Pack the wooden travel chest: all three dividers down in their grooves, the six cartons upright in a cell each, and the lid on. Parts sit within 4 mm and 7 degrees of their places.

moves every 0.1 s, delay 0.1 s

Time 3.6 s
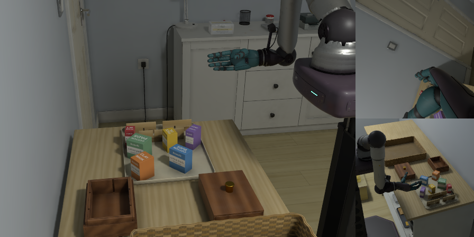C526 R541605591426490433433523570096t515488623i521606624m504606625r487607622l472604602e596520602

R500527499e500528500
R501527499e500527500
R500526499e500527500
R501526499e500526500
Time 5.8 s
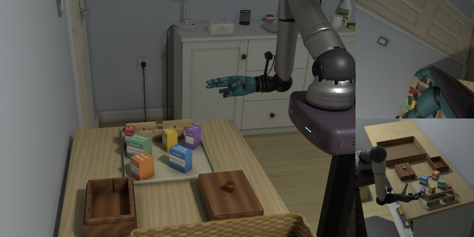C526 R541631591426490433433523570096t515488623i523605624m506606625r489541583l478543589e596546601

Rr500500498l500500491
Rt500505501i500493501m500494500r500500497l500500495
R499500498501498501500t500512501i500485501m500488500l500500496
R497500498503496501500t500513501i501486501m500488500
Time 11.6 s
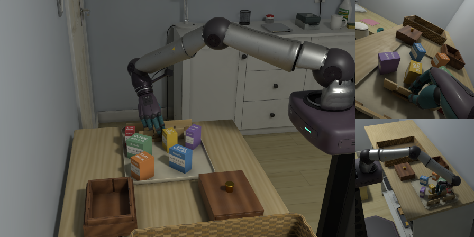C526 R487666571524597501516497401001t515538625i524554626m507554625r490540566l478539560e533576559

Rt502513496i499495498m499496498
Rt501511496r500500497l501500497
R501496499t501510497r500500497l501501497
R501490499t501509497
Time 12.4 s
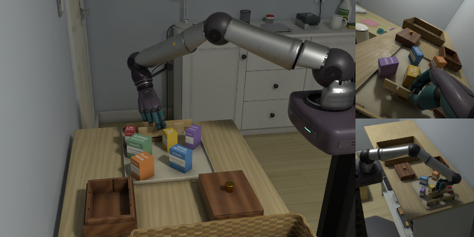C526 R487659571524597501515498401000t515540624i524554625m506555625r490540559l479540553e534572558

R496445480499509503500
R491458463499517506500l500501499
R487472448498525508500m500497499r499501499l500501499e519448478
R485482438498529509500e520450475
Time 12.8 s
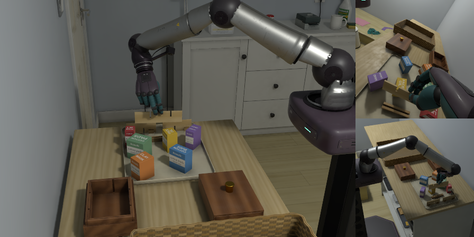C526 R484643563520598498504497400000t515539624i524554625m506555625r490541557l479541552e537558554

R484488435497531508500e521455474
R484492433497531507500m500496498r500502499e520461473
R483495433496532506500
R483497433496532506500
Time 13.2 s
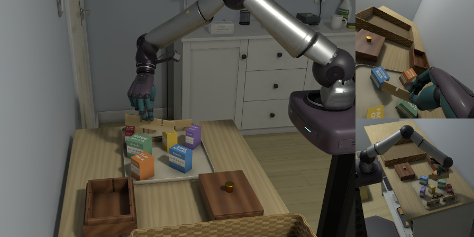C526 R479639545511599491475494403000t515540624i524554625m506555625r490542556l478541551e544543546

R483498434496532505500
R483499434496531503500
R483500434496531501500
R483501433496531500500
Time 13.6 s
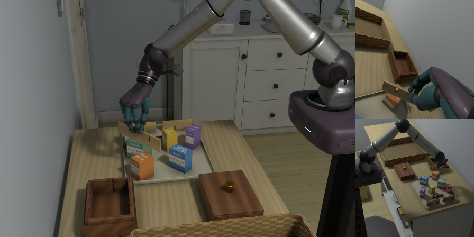C526 R472639520500599484439487421000t515539624i524554625m506555625r490543556l478541551e549535536

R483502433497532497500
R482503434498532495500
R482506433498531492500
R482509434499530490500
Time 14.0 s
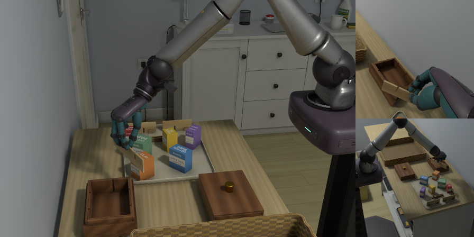C526 R466640498498598481415488448000t515539624i524554625m506555625r490543556l478541551e551532524

R483513436500529491500
R484517441501526494500
R488519453501520497500
R493519469500513499500
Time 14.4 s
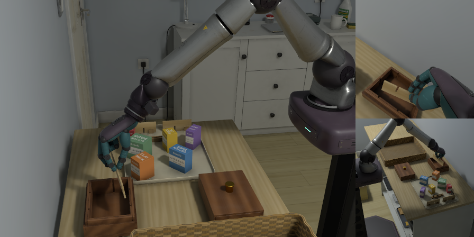C526 R460645478502598481403497477000t515539624i524554625m506555625r490543556l478541551e552537503

R497515484e497514483
Re496507496
hold
hold
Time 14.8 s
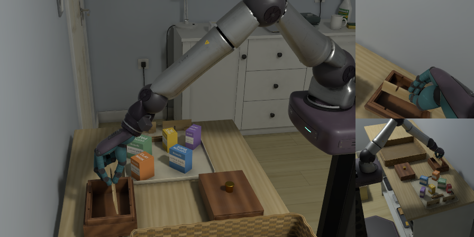C526 R459649472501598481401498485000t515539624i524554625m506555625r490543556l478541551e552542494

R501500500
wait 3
R501499502
hold
hold
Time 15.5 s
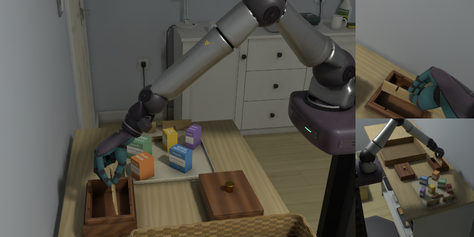C526 R459650471501598481401498485000t515539624i524554625m506555625r490543556l478541551e552542494

R501499502
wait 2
R501498501500501502500
R501498501500501504500
R502497500500502506500
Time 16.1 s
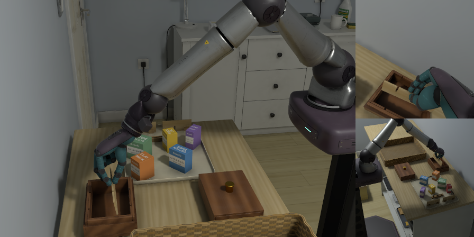C526 R459650472500598481401497485000t515539624i524554625m506555625r490543556l478541551e551542495

R504500501501503506500e489491541
R505499501501503507500e483494561
R503496500500502508500
R501491500500502508500
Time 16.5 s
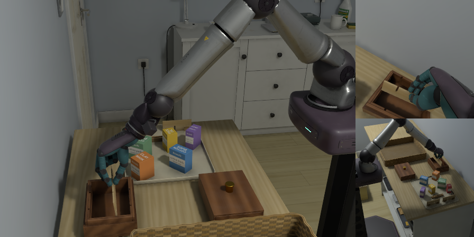C526 R459650472494598482401491488000t515539624i524554625m506555625r490543556l478541551e549539506

R501491499499501506500
hold
hold
hold
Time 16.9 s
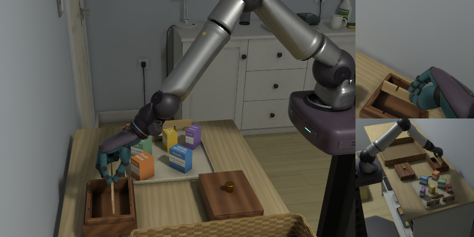C526 R459648472486597482402484489000t515539624i524554625m506555625r490543556l478541551e545540521

hold
hold
hold
R501502500500501501500
R501504500
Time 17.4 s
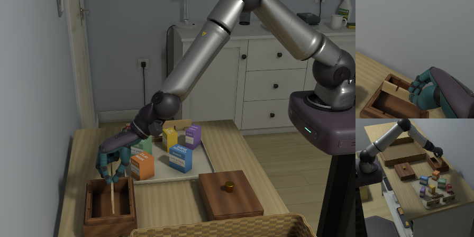C526 R459648471486597481402484489000t515539624i524554625m506555625r490543556l478541551e545540522

R501506500t501507498
R501506500
R501505499
R502503499
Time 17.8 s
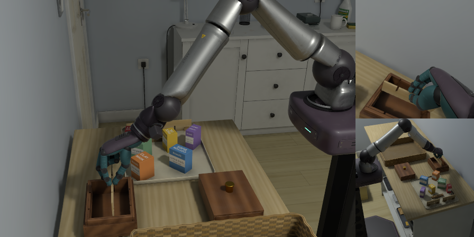C526 R459650471485597482402483490000t515539624i524553625m506555625r490543556l478541551e543541523

R501504500498500500500
R501505502496500499500
R500506504495500499500t499505498i499499499
R500506504
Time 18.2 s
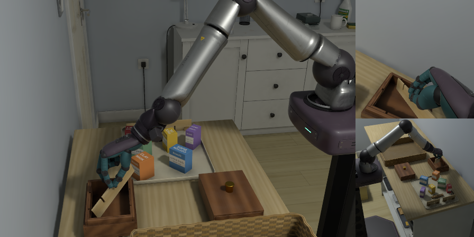C526 R459651471485597480402483490000t516541624i523551624m506554625r490543556l478541551e542543525

R501504503497500500500
hold
Ri500498500
hold
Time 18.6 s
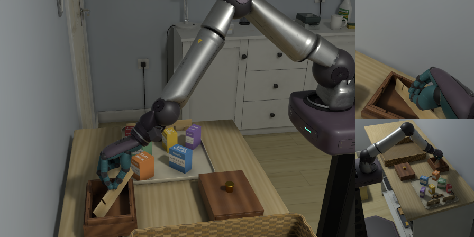C526 R459653471486596476402484491000t515542623i523552624m506554625r490543556l478541551e540546530

hold
hold
R501500500500499501500
R501501498499499503500
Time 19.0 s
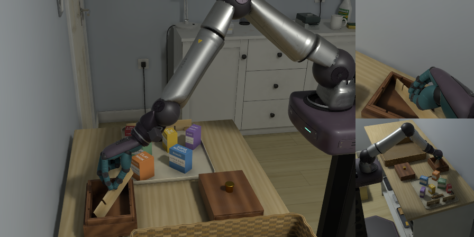C526 R459653471486596476402483491000t515541623i523551625m506554625r490543556l478541551e540546530

R501502497499499504500
R500501496498499504500
R500501495498499504500t498504499
R500501495498499505500
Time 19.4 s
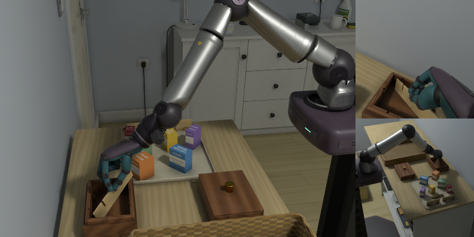C526 R459654470483595475402480490000t515541623i523551625m506554625r490543556l478541551e538549533

R501502495498499505500
R501503496498499504500t499504499i500499500
R501503496498499504500t499502499i500501500m500498499r500500501l500500501
R501503496498499504500m500499500r500499502l500500502
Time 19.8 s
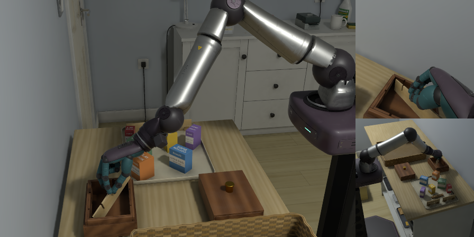C526 R459655468479594473404475489000t515541624i523551625m506554625r490543556l478541551e536553537

Rr500499503l501499503
Rt501502500
Ri500499500r500499502
Rl500500501
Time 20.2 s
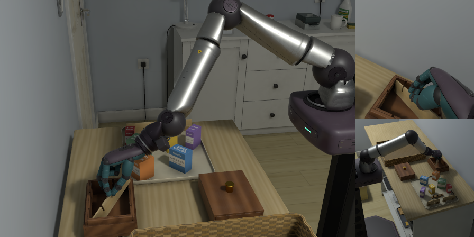C526 R459656467476593471405472489000t514542623i523552625m506553625r490542559l479540554e535556540

hold
Rm500499500
Rr500500501
Rt500497500i500503500m500503500r500500502l500500502
Rt500491500i501509500m501508500r500499505l501498503
Rt500488500i500511500m500510500r500499505l501499503
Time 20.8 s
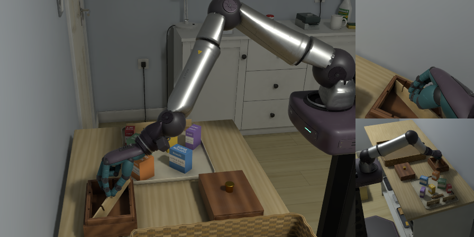C526 R459656467476593471405472489000t515541624i523554625m506555625r490541561l478540556e535556540

Rm500508501r500499503l501499503
Rr500500502l500500502
hold
hold
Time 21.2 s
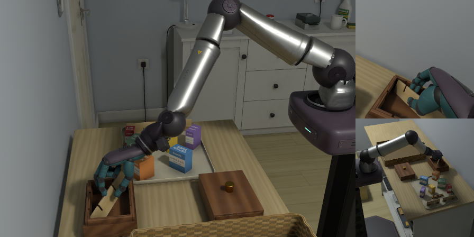C526 R459656467476593471405472489018t515530624i523564625m506564626r490540566l479539559e535556540

hold
R500496500501501500500
R500494499502503499500
R499494498504507497500
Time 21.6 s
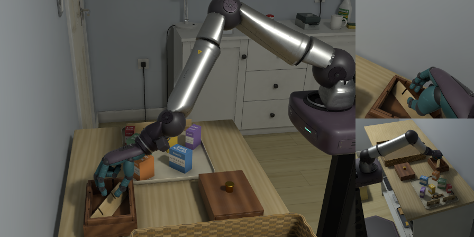C526 R458655467476593472405472490019t515530624i523564625m506564626r490540566l479539559e535556540

R500497498505511496500
R499497499507515494500
R499497499508517493500
R498496499509519492500
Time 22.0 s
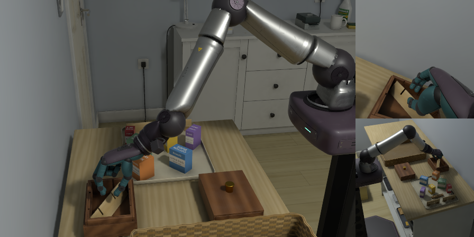C526 R458655467478595480403477500019t515530624i523564625m506564626r490540566l479539559e537551530

R499497499509519491500
R499497499508519491500
R500498500508519490500
R500499500507519489500
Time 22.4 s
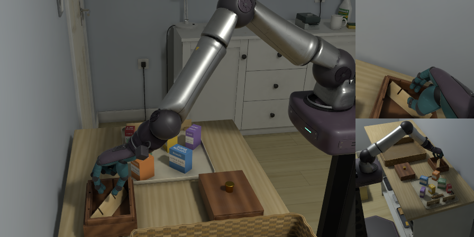C526 R457654467484598494403485519019t515530624i523564625m506564626r490540566l479539559e539549517

R500499500507519489500
R500499499506518489500
R500499500505515490500
R500499500503511492500
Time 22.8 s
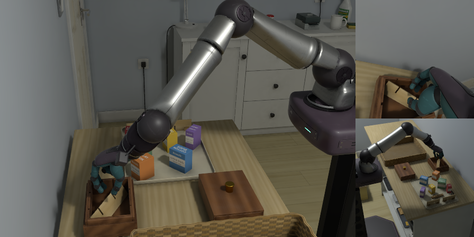C526 R457654467495600504408494538019t515530624i523564625m506564626r490540566l479539559e538554512

R501499501502508495500
hold
hold
hold
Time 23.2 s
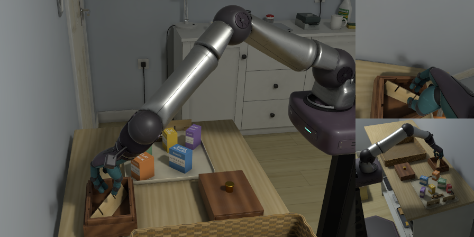C526 R457653467501600506411499546019t515530624i523564625m506564626r490540566l479539559e536558509

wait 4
R500499502
hold
hold
hold
R500500502499499500500t500497501i500503501m500502500
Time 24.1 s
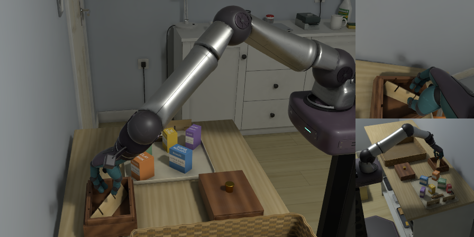C526 R457653467501600506411498546019t515530624i523564625m506564626r490540566l479539559e536558509

R500501503497499501500
R499503506494497502500i500502500
R499504508491496504500
R499507511488495505500
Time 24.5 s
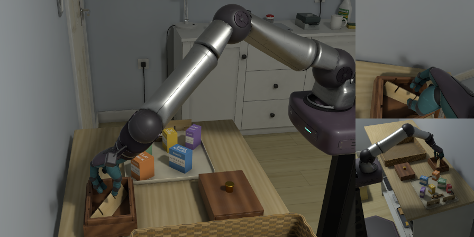C526 R456654468500600502410499544024t515527625i523566626m506566626r490540566l479539559e536557510

R498509513485493506500
R498510513484493506500
R499512512484493505500
R500516509488495504500
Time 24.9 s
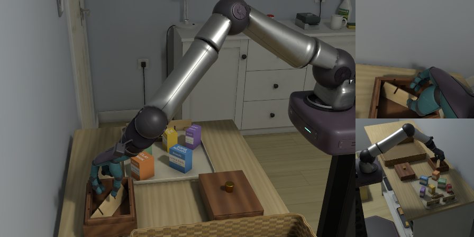C526 R455657471494599487408500538024t515527625i523566625m506566626r490540566l479539559e536554518

R501520507492497502500
R501520504
R501516502t500507500i500496500m500494500e494511502
R503510501
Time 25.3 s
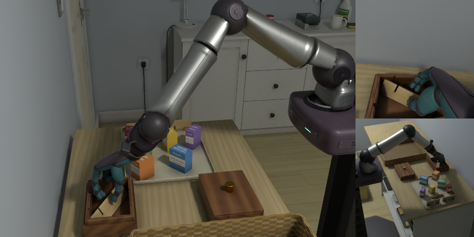C526 R455663472492597478406501535024t515527625i523566625m506566626r490540566l479539559e536554521

R506505500t500507499i500495500m500494499
R508501499t500506499i500495500m500494499
R509500498t500505500i500495500m500495500
R509499497i500495500m500496500
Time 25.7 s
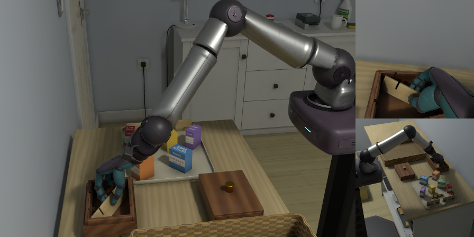C526 R456666472493597477406501535008t515536624i523560625m506558625r490540566l479539559e535556521

R509499498t500504500i500495500m500495500
Rt500505500i500495500m500495500
R504499500t500501500i500495500m501500500
Rt500504499i500499500m500498499
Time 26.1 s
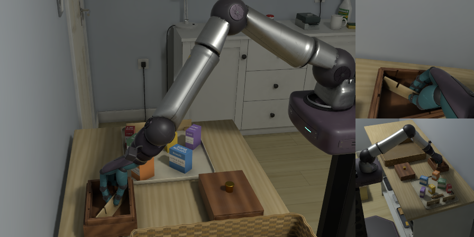C526 R459665471492597477406501535001t515538625i524555626m506554626r490540566l479539559e536554520

Rt501508497i499498499m500496498r500500498l500500499
Rt501513495i499496497m499494497r500500497l501500497
Ri499495497
Rt501512496i499494498m499493497r500500497l501501497
